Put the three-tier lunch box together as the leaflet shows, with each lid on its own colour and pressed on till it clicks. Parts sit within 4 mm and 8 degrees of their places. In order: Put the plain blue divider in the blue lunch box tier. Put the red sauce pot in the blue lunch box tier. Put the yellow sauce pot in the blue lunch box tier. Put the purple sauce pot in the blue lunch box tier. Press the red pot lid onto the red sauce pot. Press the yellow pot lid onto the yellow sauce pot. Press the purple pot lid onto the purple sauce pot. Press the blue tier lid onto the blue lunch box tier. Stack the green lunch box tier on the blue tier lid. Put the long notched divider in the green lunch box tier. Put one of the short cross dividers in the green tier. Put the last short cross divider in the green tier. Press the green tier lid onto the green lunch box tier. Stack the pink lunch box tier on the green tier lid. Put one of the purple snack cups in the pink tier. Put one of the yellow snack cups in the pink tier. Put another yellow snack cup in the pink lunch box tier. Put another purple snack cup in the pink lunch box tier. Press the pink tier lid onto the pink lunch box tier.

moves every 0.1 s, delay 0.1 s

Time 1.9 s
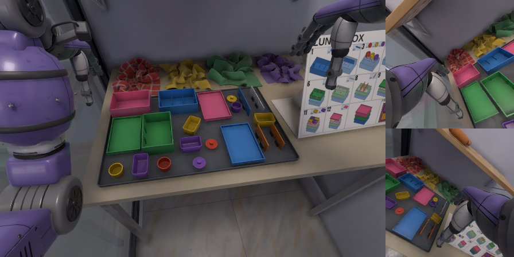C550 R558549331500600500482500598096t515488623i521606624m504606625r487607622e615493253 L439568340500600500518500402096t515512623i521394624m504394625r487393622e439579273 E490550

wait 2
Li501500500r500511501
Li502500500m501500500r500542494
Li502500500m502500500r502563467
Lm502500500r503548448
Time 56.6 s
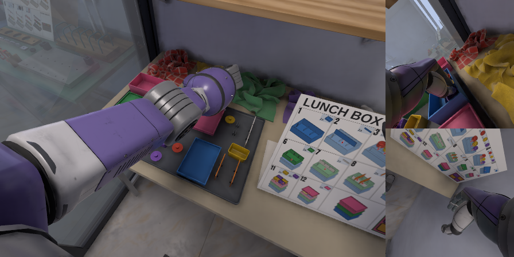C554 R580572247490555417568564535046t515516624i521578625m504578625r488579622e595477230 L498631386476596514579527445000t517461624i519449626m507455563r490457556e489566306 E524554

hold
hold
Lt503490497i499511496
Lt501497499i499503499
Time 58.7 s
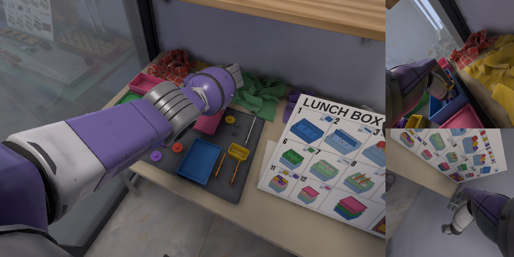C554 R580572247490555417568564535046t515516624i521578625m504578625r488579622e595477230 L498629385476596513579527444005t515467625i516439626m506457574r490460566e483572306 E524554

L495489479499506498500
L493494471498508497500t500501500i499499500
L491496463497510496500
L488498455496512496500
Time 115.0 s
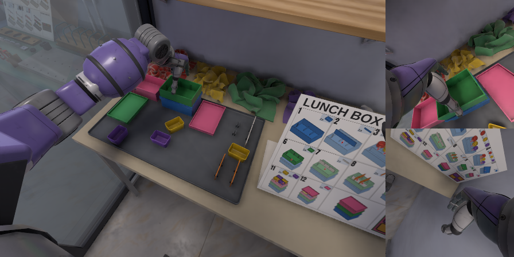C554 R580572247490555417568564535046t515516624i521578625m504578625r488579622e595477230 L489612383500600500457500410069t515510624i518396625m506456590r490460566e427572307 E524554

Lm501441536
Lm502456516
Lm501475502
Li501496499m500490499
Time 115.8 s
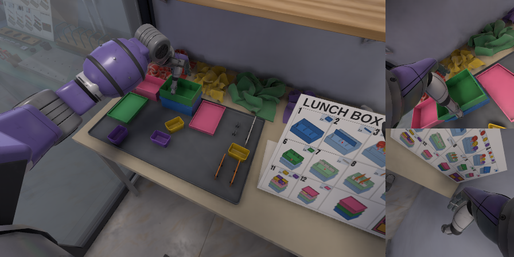C554 R580572247490555417568564535046t515516624i521578625m504578625r488579622e595477230 L490611383499600500454500411096t515512623i524395625m506393625r490460566e427572308 E524554

L519493489501513501500
L522498486501516502500t500493501i500503501m500503500
L523500485501517502500t500487501i500509501m500509500
L524502485501517501500t500485501i500512500m500513500
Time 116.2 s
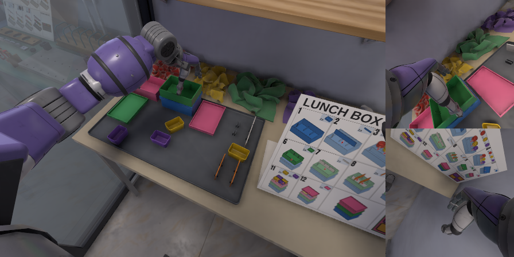C554 R580572247490555417568564535046t515516624i521578625m504578625r488579622e595477230 L499609377497600502435500424091t515505624i523400626m506398625r490460566e429572309 E524554

L524503485501518501500t500487500i500510499m500512500
L524504485501518501500t500488500i500509499m500512500
L524504485502517501500t500486500i500512500m500512500
L524505485502517501500t500486500i500513500m500512500
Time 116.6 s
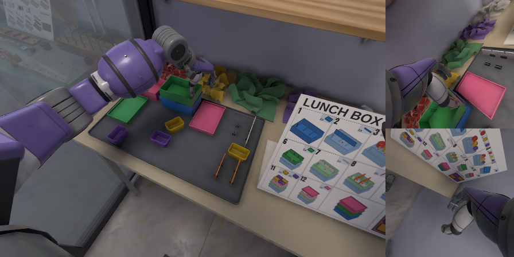C554 R580572247490555417568564535046t515516624i521578625m504578625r488579622e595477230 L509611370496600506417500444058t515487624i523415625m506414625r490460566e433572310 E524554

L524505485501517501500t500489500i500513500m500512500
L523505486501517501500t500491500i500512500m500512500
L524505485502517501500t500491500i500511500m500512500
L523506485502517500500t500501500i500501500m500502500
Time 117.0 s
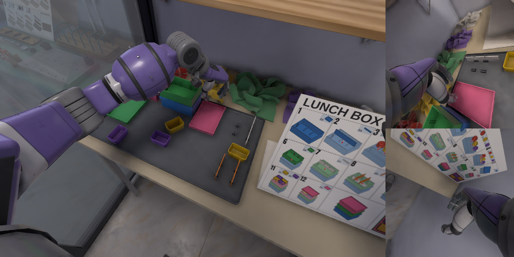C554 R580572247490555417568564535046t515516624i521578625m504578625r488579622e595477230 L520613364496599509405500468029t515474625i523431625m506430625r490460566e439573311 E524554

L524506485502517500500t501495499i500502500m500502500
L524506485502517500500t500499500i500502500m500502500
L523507485502517500500t500496500i500504500m500505500
L523506485502517500500t500501500i501500500m500501500
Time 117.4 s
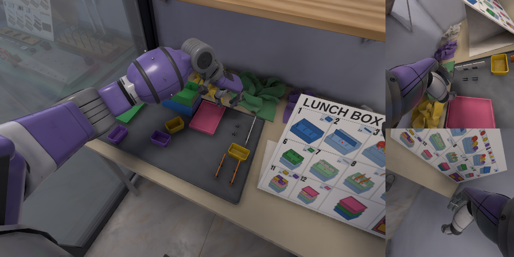C554 R580572247490555417568564535046t515516624i521578625m504578625r488579622e595477230 L530616357499599513400500493023t515472624i523434625m506433625r490460566e445574311 E524554

L524507485502517500500t500493498i500503499m500503499r500500499
L523508485502517500500t500499500i500502500m500502500r500500501
L523509485502517500500t500497500m500502500r500501500
L523509486502517499500t501492498i499504499m500504498r500500498
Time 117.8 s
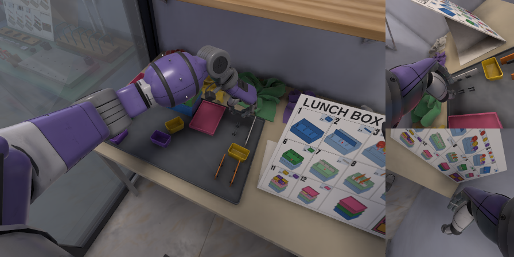C554 R580572247490555417568564535046t515516624i521578625m504578625r488579622e595477230 L541619350503599516402500520018t515469624i524436625m506436625r490460566e454574311 E524554

L523510485502517499500t500501500i500501500m500501500r499500500
L521512486501516500500m500499501r500500501
L516513490501512500500
L510513493501508499500
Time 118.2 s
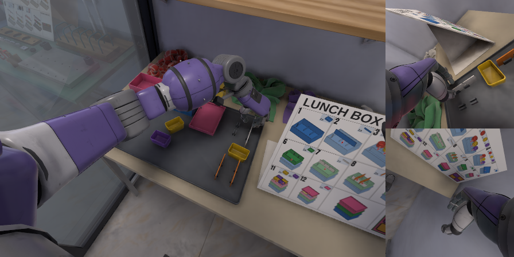C554 R580572247490555417568564535046t515516624i521578625m504578625r488579622e595477230 L550624345507598517409500542017t515469624i524437625m506436625r490460566e464574310 E524554

L505508496t500501501
L501503499500501500500
hold
hold
hold
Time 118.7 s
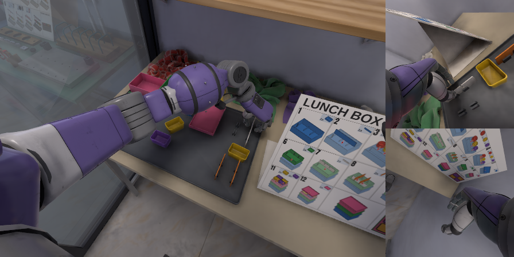C554 R580572247490555417568564535046t515516624i521578625m504578625r488579622e595477230 L551627344509598517411500545018t515470625i524437625m506436625r490460566e466575310 E524554

L500504500
L500509500
L500512500
L500513500
L500511500
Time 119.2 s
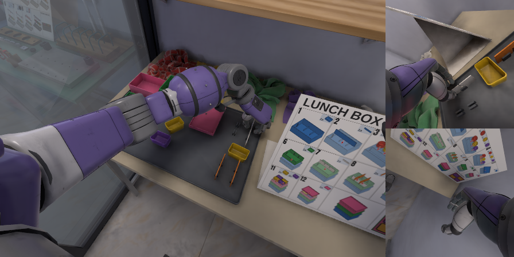C554 R580572247490555417568564535046t515516624i521578625m504578625r488579622e595477230 L551631344509598517411500545018t515470625i524437625m506436625r490460566e467576309 E524554

L500509500
L500505500
hold
hold
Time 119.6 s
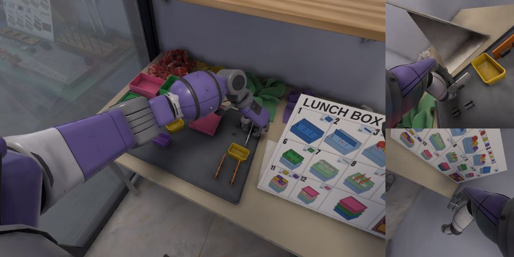C554 R580572247490555417568564535046t515516624i521578625m504578625r488579622e595477230 L551634344509598517411500545018t515470625i524437625m506436625r490460566e467577308 E524554

Lt500496500i500502500m500503500
Lt500494500i500504500m500505500
Lt500494500i500504500m500505500
Lt500494500i500504500m500505500
Lt500495500i500504500m500505500
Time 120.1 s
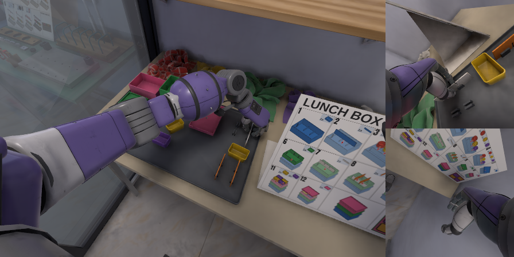C554 R580572247490555417568564535046t515516624i521578625m504578625r488579622e595477230 L551634344509598517411500545008t515464625i524441625m506441625r490460566e467577308 E524554

Lt500494500i500504500m500505500
Li500505500m500505500
Lt500498499i500505500m500501499
Lt500497499i500501500m500502499
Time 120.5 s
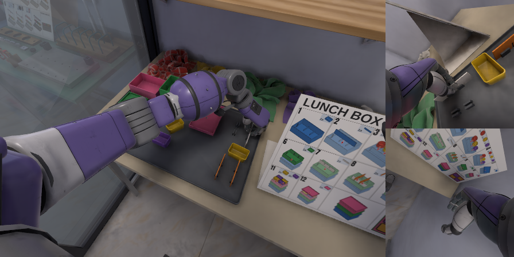C554 R580572247490555417568564535046t515516624i521578625m504578625r488579622e595477230 L551634344509598517411500545000t515460625i524445626m506446626r490460566e467576308 E524554

Lt501489496i499502498m500504497r500500499
Lt502483494i498505497m500507497r500500497
L500498500t502481493i498508497m499509496
L500490500r500500497e495495505
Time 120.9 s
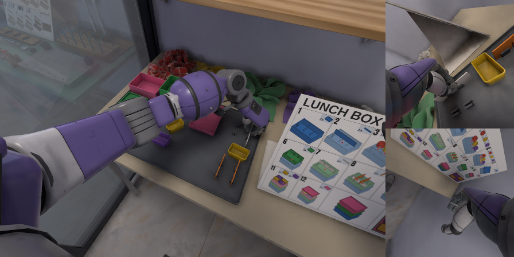C554 R580572247490555417568564535046t515516624i521578625m504578625r488579622e595477230 L551634344509598517411500545000t515458625i524445625m507446625r490460564e467576308 E524554

L498480501500498500500i498508497r500500497
L492476505500494500500r500500497
L485477509500489500500r500500497
L480480512500486500500
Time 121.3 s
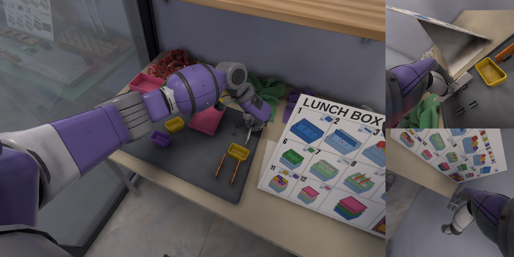C554 R580572247490555417568564535046t515516624i521578625m504578625r488579622e595477230 L549625345507598518408500539000t515458625i523446625m506446626r490460560e460574311 E524554

L477482514500484500500r500499497
L477485515500483500500
L476487515500482500500
L476488515500482500500r500499499
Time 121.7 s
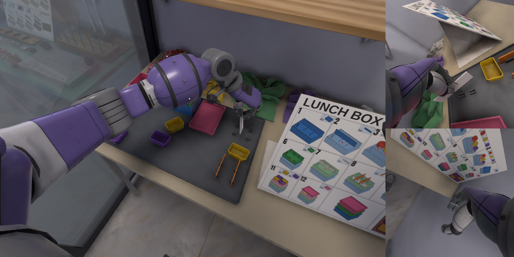C554 R580572247490555417568564535046t515516624i521578625m504578625r488579622e595477230 L539618352503598519401500515000t515458625i523446625m506446626r490459557e449574312 E524554

L476488515500482500500
L476489515500483500500
L476490515500483500500r499499499
L477490515500483500500
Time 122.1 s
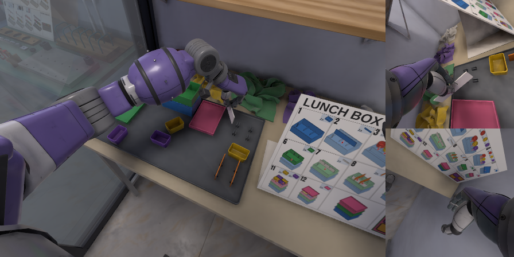C554 R580572247490555417568564535046t515516624i521578625m504578625r488579622e595477230 L528612359498598519401500488000t515458625i523446625m506446626r490458556e441573311 E524554

L476490516500482500500
L476491515500482500500
L475491515500482500500
L475491515500482501500
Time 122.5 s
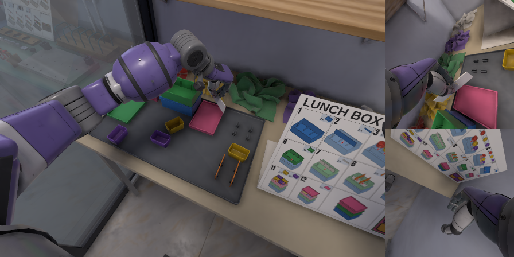C554 R580572247490555417568564535046t515516624i521578625m504578625r488579622e595477230 L517608365493598518408500461000t515458625i523446625m506446626r489457555e434572310 E524554

L477491515500482500500
L476492516500482500500
L476492515500483501500
L475492516500482501500
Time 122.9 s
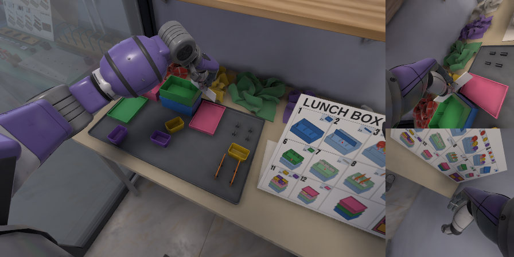C554 R580572247490555417568564535046t515516624i521578625m504578625r488579622e595477230 L506604372488598515422500437000t515458625i523446625m506446626r489457555e431571310 E524554

L476493516500482500500
L476495516500482500500
L476496515500483500500
L478501514501484501500t501483493
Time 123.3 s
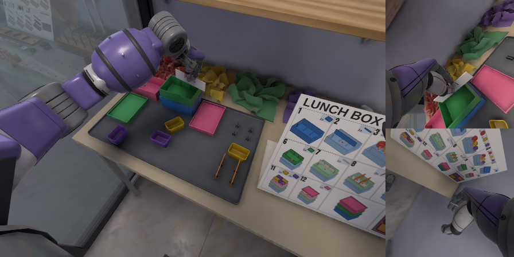C554 R580572247490555417568564535046t515516624i521578625m504578625r488579622e595477230 L495602379485598511442500419000t515458625i523446625m506446626r489457555e429570310 E524554

L480506513501486501500
L489512508500492500500e498500499
L496514502500497500500
L500509500
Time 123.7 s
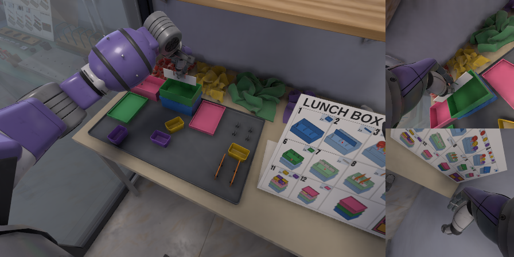C554 R580572247490555417568564535046t515516624i521578625m504578625r488579622e595477230 L488605383483598508456500410000t515458624i523446625m506446626r489457555e429570310 E524554

hold
hold
hold
L500503498507503500500
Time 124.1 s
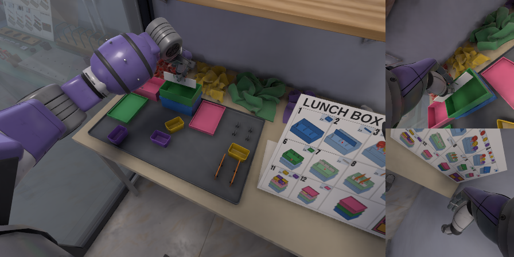C554 R580572247490555417568564535046t515516624i521578625m504578625r488579622e595477230 L488607383483598509457500410000t515458624i523446625m506446626r489457555e429570310 E524554

L501506495513505499500
L500507494511503498500
L500506497507501498500
L499504499505501498500
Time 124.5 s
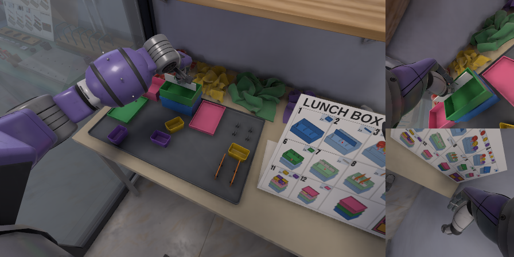C554 R580572247490555417568564535046t515516624i521578625m504578625r488579622e595477230 L489609382485596524453515413000t515458624i523446625m506446626r489457555e424574305 E524554

L499504498505501497500
L500502497505500497500
L501502497504500498500
L499503498503500496500
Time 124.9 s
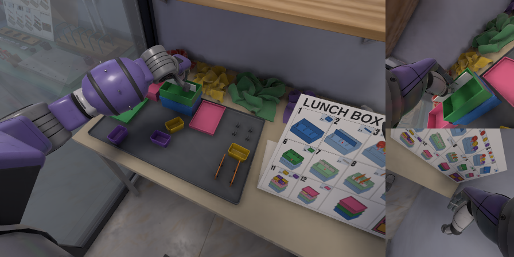C554 R580572247490555417568564535046t515516624i521578625m504578625r488579622e595477230 L489610381489594531453523415000t515458624i523446625m506446626r489457555e421576302 E524554

L497504500502500494500
L498503500501500495500
hold
hold
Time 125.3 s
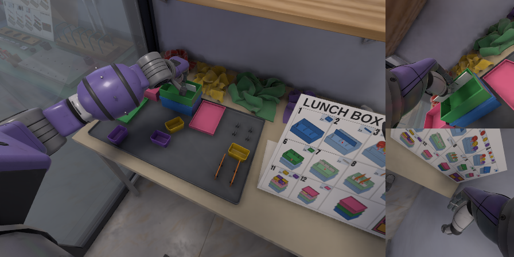C554 R580572247490555417568564535046t515516624i521578625m504578625r488579622e595477230 L488611381496594533454527415000t515458624i523446625m506446626r489457555e419576300 E524554

hold
L500504499
L499506499
L500505499
L500503500
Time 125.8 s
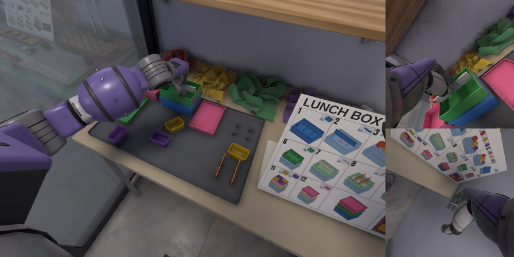C554 R580572247490555417568564535046t515516624i521578625m504578625r488579622e595477230 L488613381495594533454527415000t515458624i523446625m506446626r489457555e419577299 E524554

L500502499
L499501498499500501500
L500500501495500503500
L502500504489500505500
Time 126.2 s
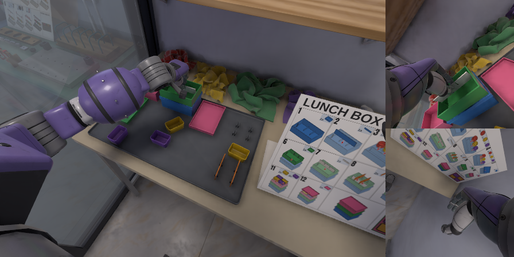C554 R580572247490555417568564535046t515516624i521578625m504578625r488579622e595477230 L488614381494595531454525415000t515458624i523446625m506446626r489457555e420577300 E524554

L503500506487500506500
L503500506488500506500
L502500503492500504500
L501500502
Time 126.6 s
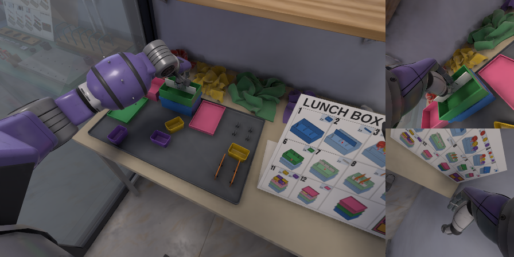C554 R580572247490555417568564535046t515516624i521578625m504578625r488579622e595477230 L489614382486598514453506412000t515458624i523446625m506446626r489457555e426573306 E524554

hold
hold
hold
L499502500501500500500
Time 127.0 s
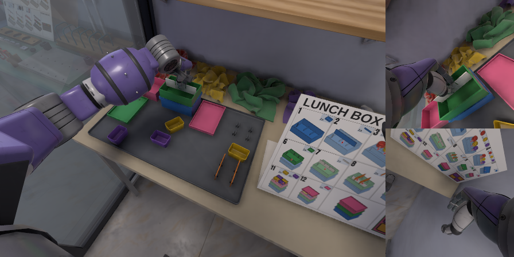C554 R580572247490555417568564535046t515516624i521578625m504578625r488579622e595477230 L489614383485598513453505412000t515458624i523446625m506446626r489457555e427573307 E524554

L499505499501500499500
L499509499501500499500
L500512500
L500512500
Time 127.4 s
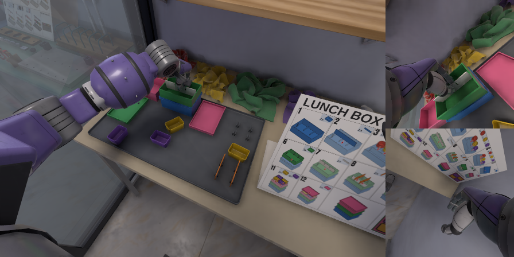C554 R580572247490555417568564535046t515516624i521578625m504578625r488579622e595477230 L489618382486598515453506412000t515458624i523446625m506446626r489457555e426575305 E524554

L500511500
L500507500
hold
hold
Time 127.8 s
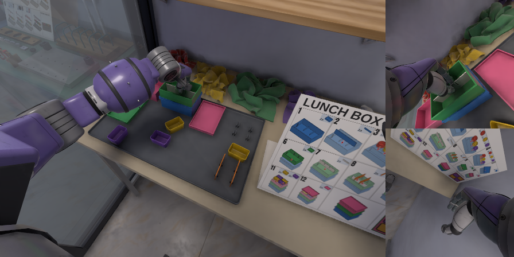C554 R580572247490555417568564535046t515516624i521578625m504578625r488579622e595477230 L489620382486598515453507412000t515458624i523446625m506446625r489457555e427576305 E524554

Lt500492497i499504498m500504498
Lt500501500i500501500m500501500
Li500499500m500499500
Lt500501500i500498500m500498500
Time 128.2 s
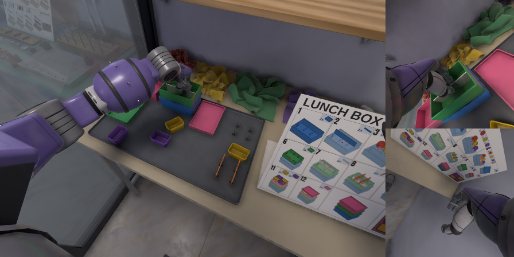C554 R580572247490555417568564535046t515516624i521578625m504578625r488579622e595477230 L489620382486598515453507412000t515460625i523445625m506445626r489457555e427576305 E524554

Lt500501500i500497500m500497500
Lt500502500i500497500m500497500
Lt500509500i500492500m500492500r500501504
Li500494500r501501505
